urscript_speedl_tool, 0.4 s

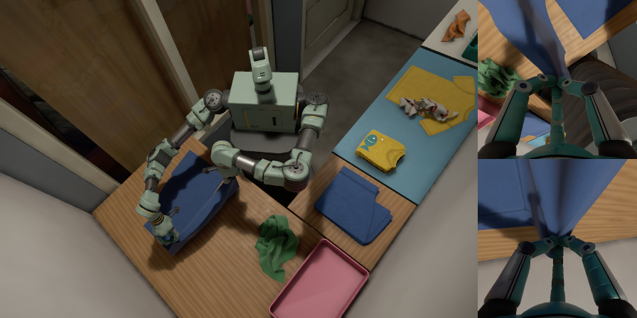R -503 1251 272, 10 94 -33, 36 -34 -87, 0, tips 0 -7 147, 6 6 147, -7 6 144. L -227 1170 525, -5 100 6, -67 -7 74, 2, tips 0 8 146, 10 -3 144, -7 -5 147. Base. Camera 2204, -14 88 45, 99 16 0

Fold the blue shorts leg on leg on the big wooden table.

speedl(in_tool([-0.030, -0.058, -0.033, 0.00, 0.00, 0.00]), a=5) # right
rq_move(193) # right
set_thumb([0.000, 0.000, 0.000]) # right
set_index([0.000, 0.000, 0.000]) # right
set_middle([0.000, 0.000, 0.000]) # right
speedl(in_tool([0.011, 0.111, -0.010, -0.12, 0.02, 0.00]), a=5) # left
rq_move(203) # left
set_thumb([0.000, 0.000, 0.000]) # left
set_index([0.000, 0.000, 0.000]) # left
set_middle([0.000, 0.000, 0.000]) # left
set_base([0.000, 0.000, 0.000])
